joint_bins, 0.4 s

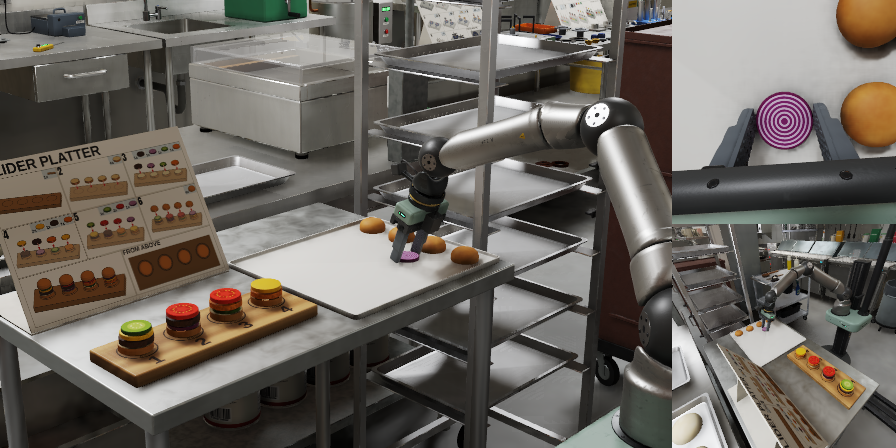R joints 43 53 47 76 137 -48 9, 713 -174 19, 35 0 -94, 0 -100 0, 50. Torso joints 459. Camera -555 1243 725, 68 -66 -32, -69 -72 0

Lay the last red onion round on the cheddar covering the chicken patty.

129 123 133 123 132 118 124 113 128
